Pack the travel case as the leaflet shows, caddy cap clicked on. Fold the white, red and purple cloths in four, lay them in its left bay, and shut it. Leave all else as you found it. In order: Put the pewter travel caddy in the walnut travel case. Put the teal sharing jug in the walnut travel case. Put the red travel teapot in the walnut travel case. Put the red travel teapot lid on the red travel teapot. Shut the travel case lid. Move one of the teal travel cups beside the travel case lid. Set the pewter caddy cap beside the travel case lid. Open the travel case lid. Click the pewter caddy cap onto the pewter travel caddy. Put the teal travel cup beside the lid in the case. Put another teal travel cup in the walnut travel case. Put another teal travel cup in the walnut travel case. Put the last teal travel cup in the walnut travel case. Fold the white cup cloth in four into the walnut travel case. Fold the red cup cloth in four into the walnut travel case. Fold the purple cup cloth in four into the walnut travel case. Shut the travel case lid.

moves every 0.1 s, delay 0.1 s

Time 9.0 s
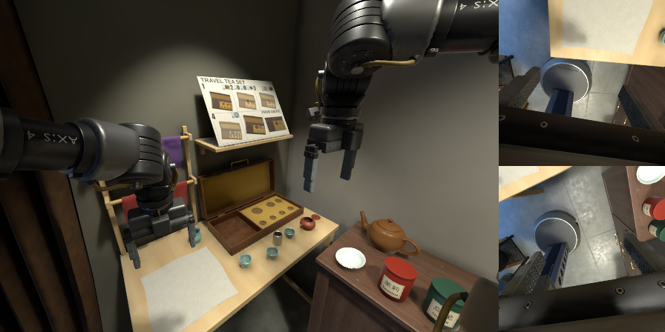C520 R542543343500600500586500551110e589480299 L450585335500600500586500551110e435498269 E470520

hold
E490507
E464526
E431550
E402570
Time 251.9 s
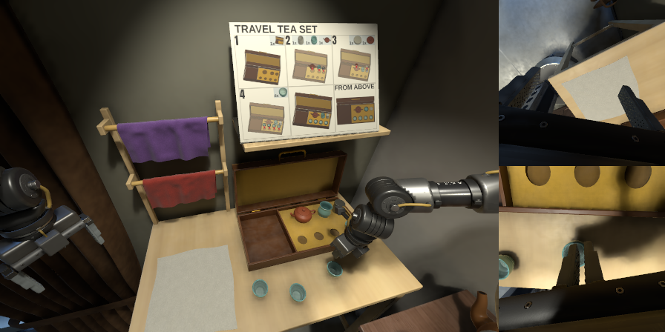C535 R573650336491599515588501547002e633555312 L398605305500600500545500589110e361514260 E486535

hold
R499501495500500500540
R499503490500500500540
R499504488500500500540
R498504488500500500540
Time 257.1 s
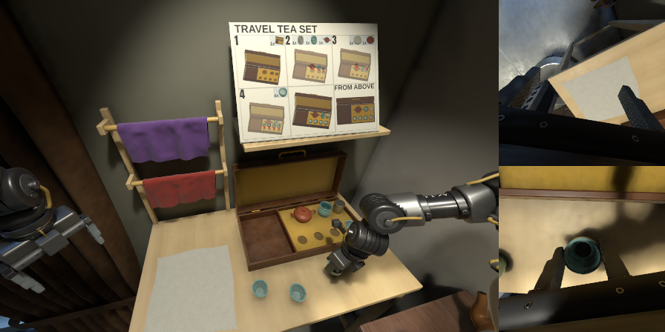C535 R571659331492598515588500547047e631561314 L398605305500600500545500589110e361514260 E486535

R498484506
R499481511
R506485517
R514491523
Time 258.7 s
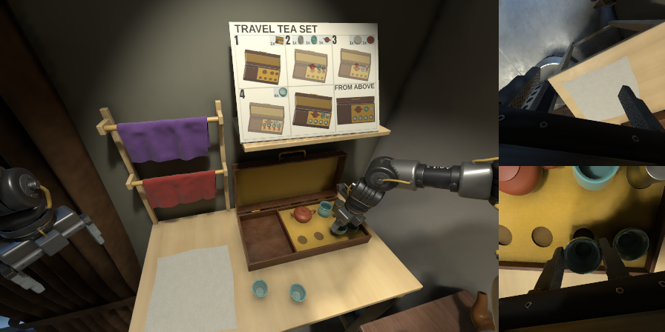C535 R585651364492599515588500547047e629554316 L398605305500600500545500589110e361514260 E486535

R500508504
hold
hold
hold
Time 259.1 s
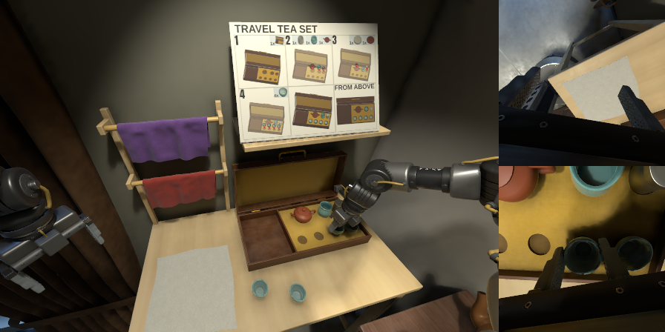C535 R585654366492599515588500547047e628556317 L398605305500600500545500589110e361514260 E486535

hold
R499501500
R499502500
R500503500
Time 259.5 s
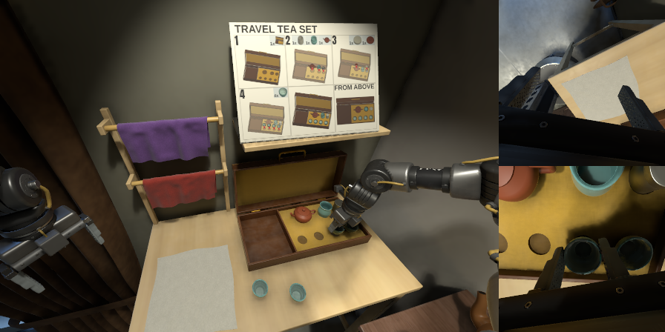C535 R584654366492599515588500547047e628556317 L398605305500600500545500589110e361514260 E486535

R500503500
R500503500
R500503500
R500504500
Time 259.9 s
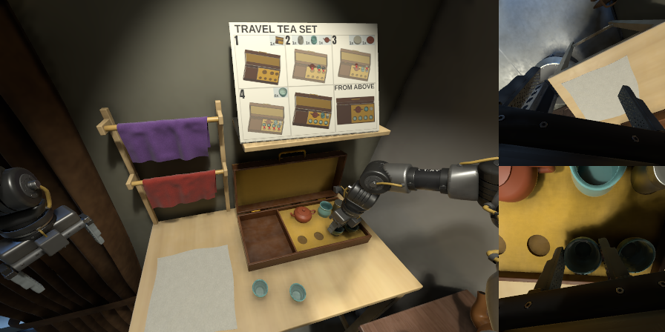C535 R584656366492599515588500547047e627557318 L398605305500600500545500589110e361514260 E486535

R500504500
R500504500
R500503500
R500502499
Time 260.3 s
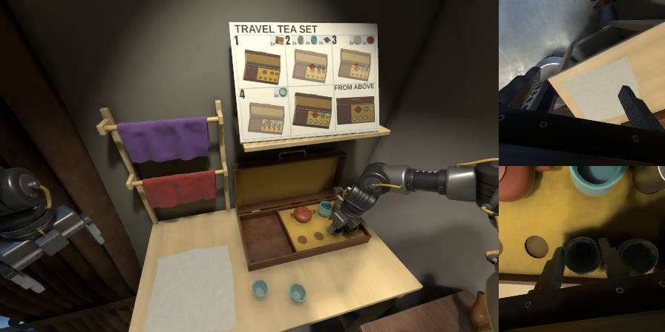C535 R584657366492599515588500547047e627558318 L398605305500600500545500589110e361514260 E486535

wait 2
R500500500
hold
R500500500500500500510
R500500500500500500508
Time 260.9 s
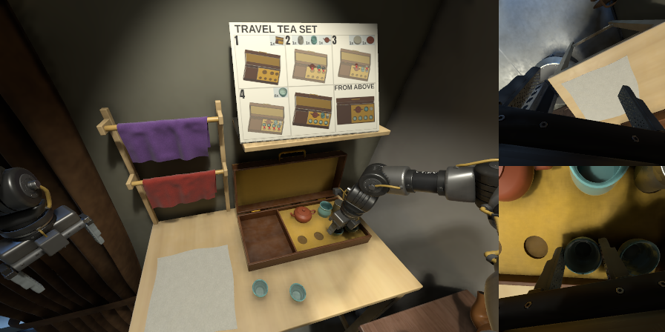C535 R584658366492599515588500547047e627558318 L398605305500600500545500589110e361514260 E486535

hold
hold
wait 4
R500497499
R500493499
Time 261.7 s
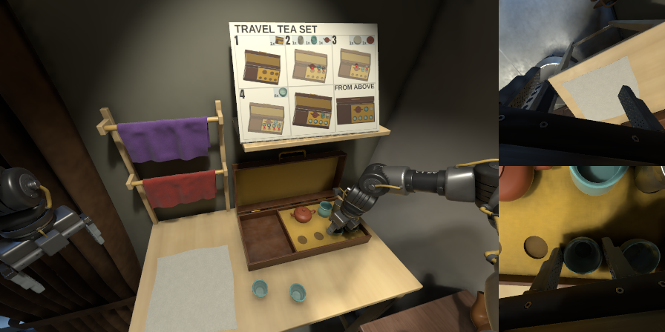C535 R584658366492599515588500547055e627558318 L398605305500600500545500589110e361514260 E486535

R500491499
R500491498
R500490498
R501488497
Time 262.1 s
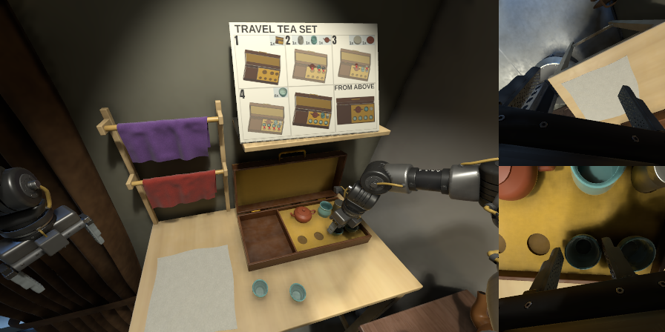C535 R584655365492599515588500547055e628557317 L398605305500600500545500589110e361514260 E486535

R501488497
R499488495500499500500
R488492486500496500500
R478497476500492500500
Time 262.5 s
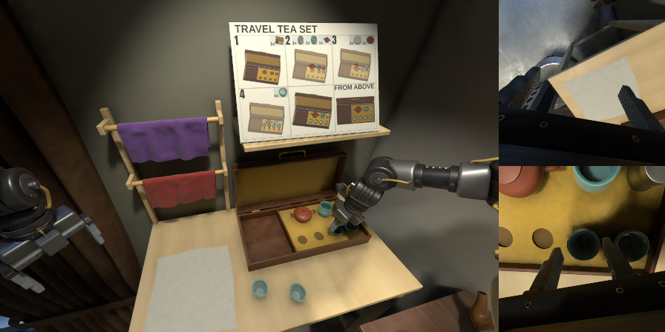C535 R584650364492598515588500548055e630555316 L398605305500600500545500589110e361514260 E486535

R472499471500490500500e496498504
R471499471500490500500
R470499471500489500500
R471500471499489500500
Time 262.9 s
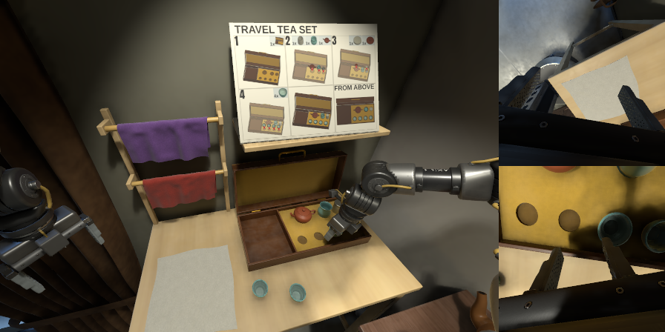C535 R575649353490598515581499558055e629554316 L398605305500600500545500589110e361514260 E486535

R472499471499490500500
R473499472500490501500
R482500482
R493500493
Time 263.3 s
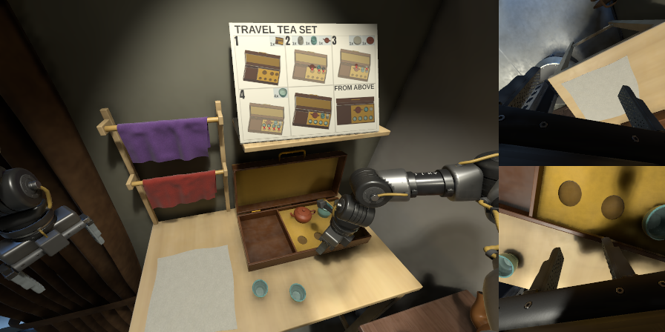C535 R563649341488598513572500570055e625555320 L398606305500600500545500589110e361514260 E486535

R499500499499500500500
R501500500
hold
Re500497501 L500499500
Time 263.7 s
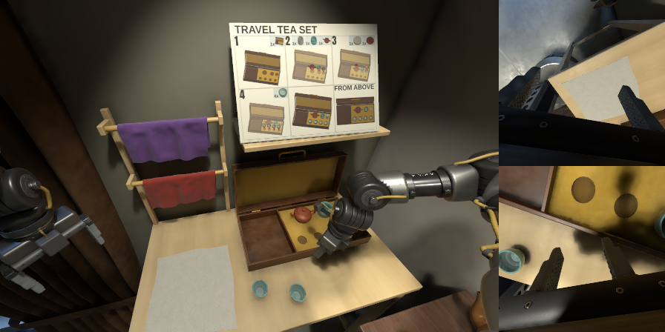C535 R561649340488599512570500571055e624555321 L398606305500600500545500589110e361514260 E486535

R500500500 L500497500
Re498496502 L500493500e500493500
R500501500e498495502 L500489500e500489500
Re497493502 L500486500e500485501
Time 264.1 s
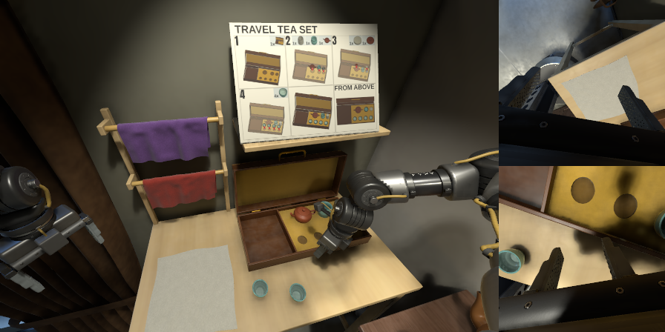C535 R561650340488599512571500571055e624555321 L398605305500600500545500589110e362514260 E486535

Re497493502 L500484499e500484500
Re497492502 L500481499e500481500
Re497492502 L500480499e500480500
Re497492502 L500479500e500479500
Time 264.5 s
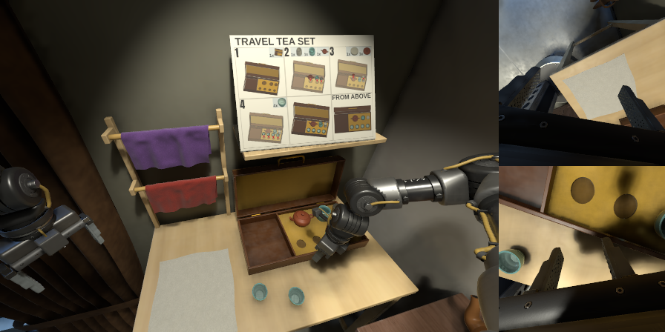C535 R561657340488599512570500571055e622559322 L398605305500600500545500589110e361514260 E486535

Re497492501 L500479500e500480500
Re497492501 L500479500e500479500
Re496491501 L500480500e500479501
Re496491501 L500481500e500481501
